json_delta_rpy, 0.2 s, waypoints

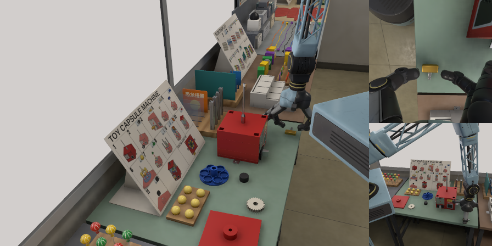R 629 -64 30, -2 5 -100, 67 75 3, 47, tips 0 -36 158, 30 125 157, 0 34 160, -30 123 158. Camera -342 672 785, 82 -24 -52, -32 -94 -7

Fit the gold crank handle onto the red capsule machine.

{"arm": {"position": {"x": 1.3, "y": -2.5, "z": -10.0}, "thumb": {"thumb_x": 0.0, "thumb_y": 0.6, "thumb_z": 0.7}, "index": {"index_x": 0.0, "index_y": -0.9, "index_z": 0.3}, "middle": {"middle_x": 0.0, "middle_y": 0.4, "middle_z": -0.2}, "ring": {"ring_x": 0.0, "ring_y": 2.0, "ring_z": -2.0}}}
